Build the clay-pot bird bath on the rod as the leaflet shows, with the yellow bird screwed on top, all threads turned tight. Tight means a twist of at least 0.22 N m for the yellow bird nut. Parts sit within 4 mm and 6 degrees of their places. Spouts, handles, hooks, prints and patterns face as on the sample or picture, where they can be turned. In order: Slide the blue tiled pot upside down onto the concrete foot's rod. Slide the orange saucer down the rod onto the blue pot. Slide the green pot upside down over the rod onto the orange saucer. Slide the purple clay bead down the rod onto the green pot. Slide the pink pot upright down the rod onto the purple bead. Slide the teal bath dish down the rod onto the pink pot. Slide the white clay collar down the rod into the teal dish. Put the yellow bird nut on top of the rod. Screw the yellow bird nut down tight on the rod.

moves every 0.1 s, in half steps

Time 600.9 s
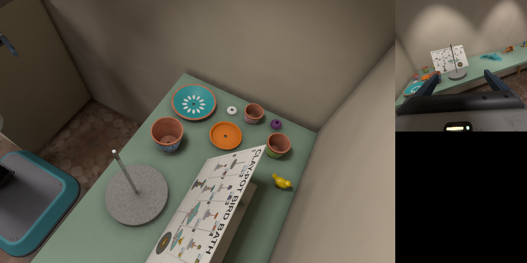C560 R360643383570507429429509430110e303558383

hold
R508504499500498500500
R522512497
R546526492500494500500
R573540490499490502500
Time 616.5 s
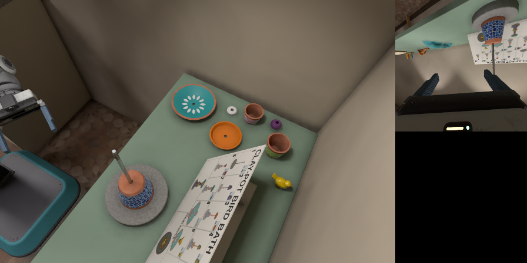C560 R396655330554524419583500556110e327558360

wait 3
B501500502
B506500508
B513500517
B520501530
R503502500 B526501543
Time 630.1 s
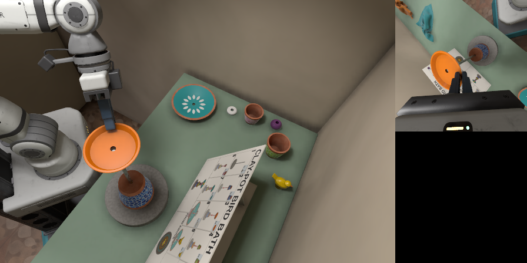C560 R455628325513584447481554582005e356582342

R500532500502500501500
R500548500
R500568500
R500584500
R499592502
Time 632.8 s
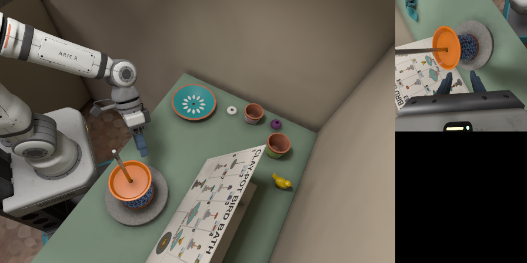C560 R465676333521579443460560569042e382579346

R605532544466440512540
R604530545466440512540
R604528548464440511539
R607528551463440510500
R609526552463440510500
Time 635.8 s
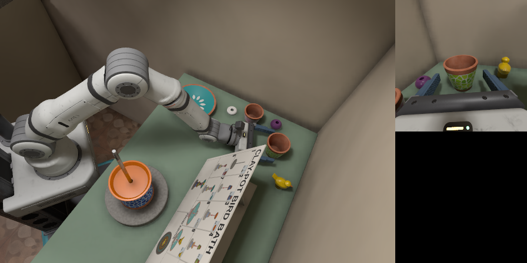C560 R573703356598516485485500401104e462619357

R538506493
R525502494500500500477
R512502497
R506500499
R502500501
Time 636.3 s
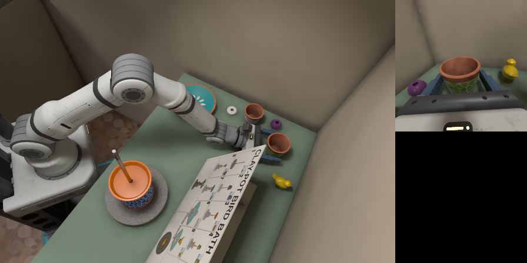C560 R579704355598516485485500401083e464623356

hold
R500498500500500500477
hold
hold
hold
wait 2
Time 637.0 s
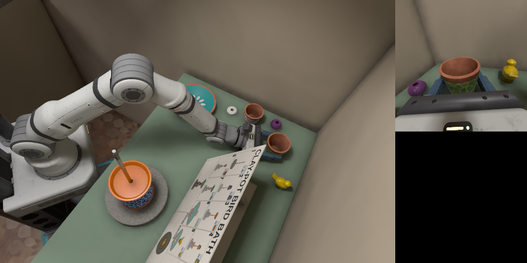C560 R580704355598516485485500401070e464623356

R500482500
R498462499
R488432499508506496500
R472418497519514494500
R450414493534524488500
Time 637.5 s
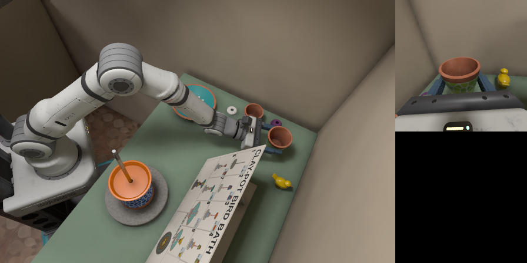C560 R576690355597515481479509403070e459615356

R431422488548532483500
R422430487555536476500
R420432487555538474500
R419432484553538470500
R419430484552536467500
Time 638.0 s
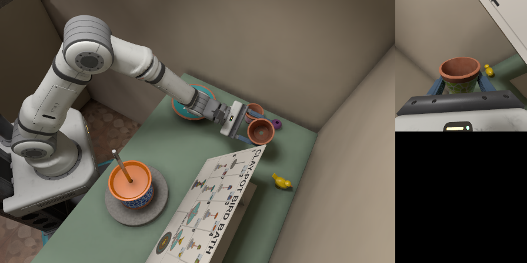C560 R556673351590509458461556427070e444601360

R418430483552536464500
R416430482550534463500
R416432479548534459500
R416432479546534455500
R415432476543534452500
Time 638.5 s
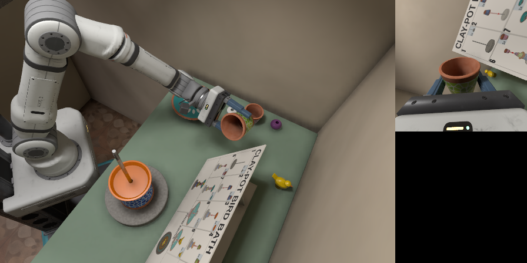C560 R535656347577502436473591470070e429592362

R414432475542532451500
R413434470538530449500
R414436468536530445500
R413438462533530442500
R412438457532528441500
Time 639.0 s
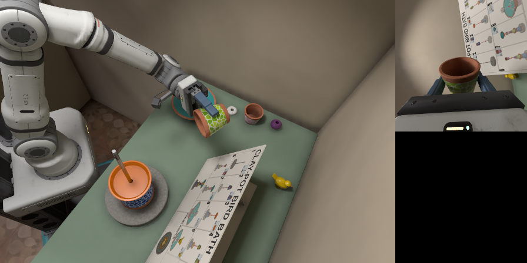C560 R513641339558495419515599504070e415585360

R410442450528528439500
R410446447525526436500
R410450447522526437500
R408452446521524436500
R408454446518522433500
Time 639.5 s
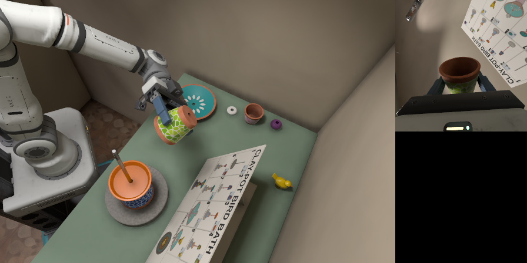C560 R493629327537489408560578515070e402581354

R408456446513522432500
R408458449512522431500
R407460450509520432500
R406462452507520430500
R409466454503518432500
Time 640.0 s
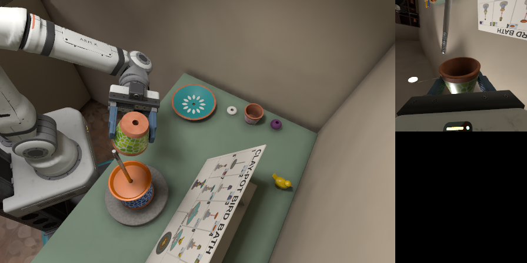C560 R467619313509484402597524505070e388579348

R426492462502516444500
R446522472498512459500
R472554487498506479500
R491570496499502492500
R500562500
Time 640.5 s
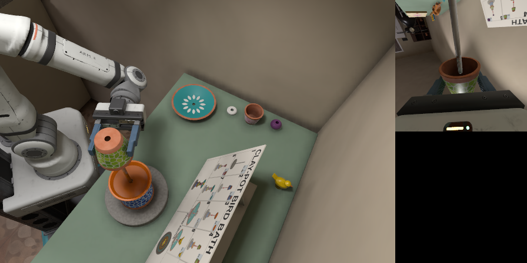C560 R458628309499482402600499499070e389579348

R501542498
R498522499
R500512500
hold
hold
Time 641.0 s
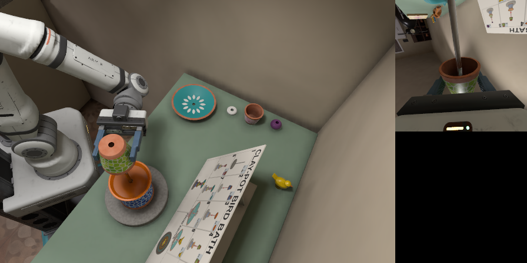C560 R458633309499482402600499499070e394580349

hold
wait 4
R498510499
R498522499
R498526499
R500526500
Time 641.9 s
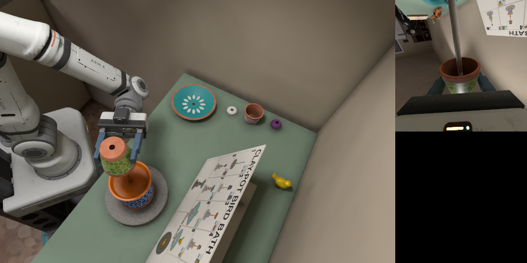C560 R458636309499482402600499499070e397580350

R500526500503500500500
R500532500
R501550498510500500500
R500572497517500500500
R500590497526500499500
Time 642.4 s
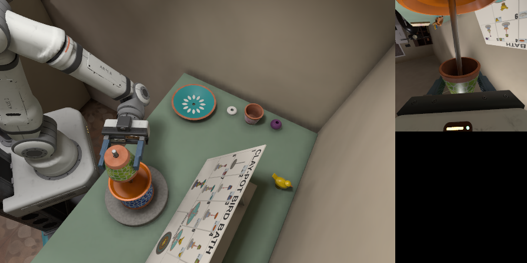C560 R458648308499488401600499499070e404581352

R500598497530500500500
R500594497523500500500
R500582497513500500500
R500560500
R500536500
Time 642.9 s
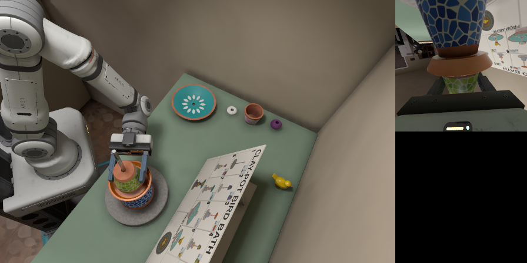C560 R458669308499503400600499499070e417585355

R500518500
R500508500500500500518
hold
hold
hold
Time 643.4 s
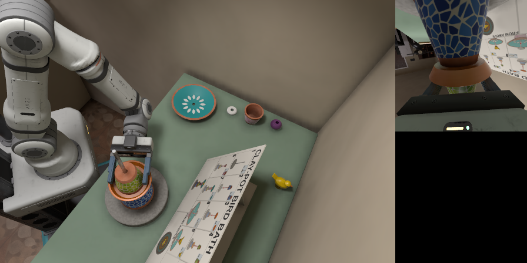C560 R458672308499504400600499499086e419587356

hold
R500500500
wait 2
R498498519
R500498543
R503496572500498503500
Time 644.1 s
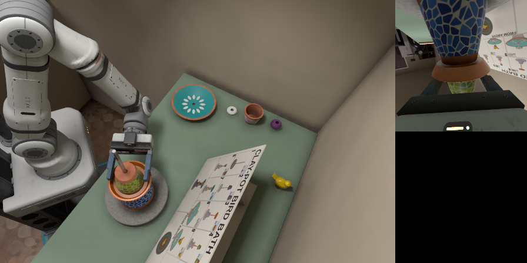C560 R458671312499504400600499499088e419587358

R511494588502494507477
R528492583503484520500
R548492566503472532500
R567496548502460544500
R577498538502452551500
